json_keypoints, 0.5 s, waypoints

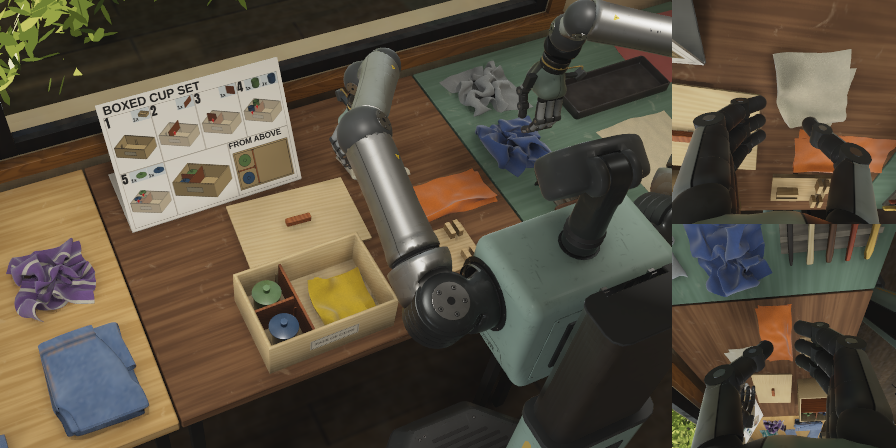R 501 -252 245, 0 14 -99, -100 -1 0, 24, tips 0 -22 145, 23 20 146, 0 20 146, -23 20 147. L 676 74 92, 1 -4 -100, 2 -100 4, 42, tips 0 31 145, 23 -29 147, 0 -29 147, -23 -29 147. Base. Camera -522 776 1554, 55 -30 -78, -42 -91 5
{"right": {"points": [500.6, -268.0, 363.5, 522.7, -251.5, 244.7, 478.6, -251.7, 244.6], "thumb": [0.0, -21.7, 144.8], "index": [23.0, 20.0, 146.3], "middle": [0.0, 20.1, 146.2], "ring": [-23.0, 20.3, 146.6]}, "left": {"points": [675.2, 79.2, 212.1, 676.6, 42.6, 93.6, 675.4, 105.0, 90.8], "thumb": [0.0, 30.8, 145.1], "index": [23.0, -28.5, 147.1], "middle": [0.0, -29.3, 147.0], "ring": [-23.0, -29.0, 147.1]}, "base": [0.0, 0.0, 0.000]}

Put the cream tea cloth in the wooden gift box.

{"right": {"points": [500.8, -268.0, 363.5, 523.5, -251.6, 244.6, 478.1, -251.8, 244.6], "thumb": [0.0, -22.4, 144.5], "index": [23.0, 20.1, 146.2], "middle": [0.0, 20.8, 146.1], "ring": [-23.0, 20.4, 146.6]}, "left": {"points": [685.9, 65.2, 139.9, 687.7, 33.9, 19.9, 686.1, 96.4, 19.9], "thumb": [0.0, 30.9, 145.0], "index": [23.0, -28.6, 147.0], "middle": [0.0, -29.4, 146.9], "ring": [-23.0, -29.1, 147.1]}}
